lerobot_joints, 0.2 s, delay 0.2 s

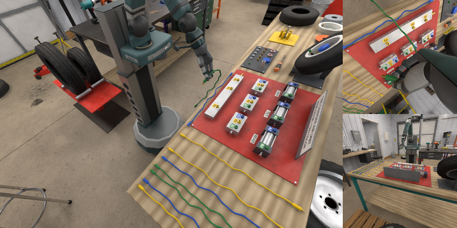R joints 3 9 131 1 -108, 551 -60 1119, 62 -60 -50, 23 75 -62, 0, tips 13 36 124, 24 56 126, 6 46 124. Torso joints 738. Base. Camera 811 -578 1570, -45 44 -78, 77 63 -8
{"j1.pos": 2.7, "j2.pos": 9.2, "j3.pos": 130.5, "j4.pos": 1.0, "j5.pos": -107.6, "grip.pos": 0, "thumb_x.pos": 12.9, "thumb_y.pos": 35.7, "thumb_z.pos": 124.2, "index_x.pos": 23.5, "index_y.pos": 55.5, "index_z.pos": 125.7, "middle_x.pos": 5.5, "middle_y.pos": 46.5, "middle_z.pos": 124.4, "t1.pos": 738.4, "forward.pos": 0.0, "left.pos": 0.0, "turn_left.pos": 0.0}

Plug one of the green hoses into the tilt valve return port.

{"j1.pos": 3.0, "j2.pos": 23.7, "j3.pos": 121.7, "j4.pos": -19.5, "j5.pos": -83.2, "grip.pos": 0, "thumb_x.pos": 17.9, "thumb_y.pos": 62.1, "thumb_z.pos": 113.3, "index_x.pos": 20.7, "index_y.pos": 41.7, "index_z.pos": 119.8, "middle_x.pos": 4.3, "middle_y.pos": 36.4, "middle_z.pos": 118.2, "t1.pos": 738.4, "forward.pos": 0.0, "left.pos": 0.0, "turn_left.pos": 0.0}
